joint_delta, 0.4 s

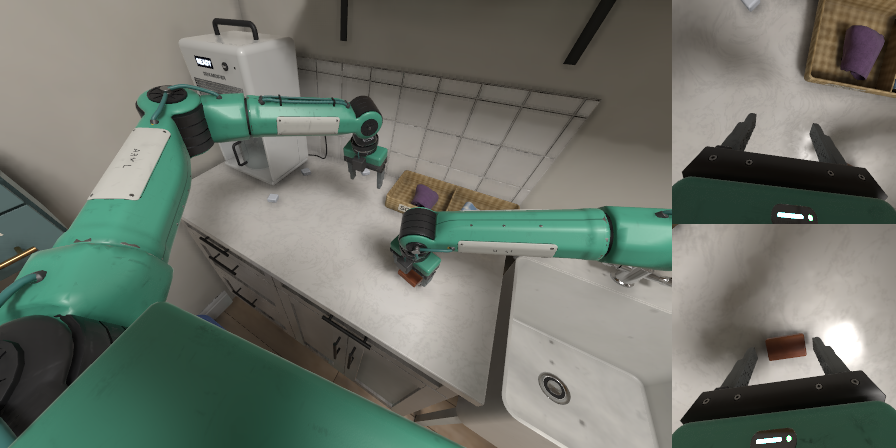R joints 94 18 -111 109 -106 77 123, 524 -31 35, 23 -12 -97, -48 -88 0, 82. L joints 101 33 -103 87 89 -73 44, 707 165 163, 25 -5 -97, -18 -98 0, 80. Torso joints 699. Base. Head 22 46. Camera 131 32 575, 64 26 -72, 37 -93 0

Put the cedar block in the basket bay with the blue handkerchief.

R490496486488489486504488 B500500500 E499500
